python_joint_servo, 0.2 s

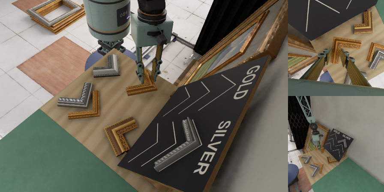R joints 34 32 127 -8 9 11, 569 -379 98, 15 -13 -98, -61 -79 1, 39. Torso joints 153. Base. Camera 791 -793 687, -25 47 -85, 81 59 8
arm.servo_j([0.601, 0.567, 2.219, -0.138, 0.160, 0.188])
arm.gripper.move(0.039)
torso.move(0.153)
base.move(0.000, 0.000, 0.000)

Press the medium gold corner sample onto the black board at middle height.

arm.servo_j([0.606, 0.504, 2.297, -0.246, 0.011, 0.258])
arm.gripper.move(0.000)
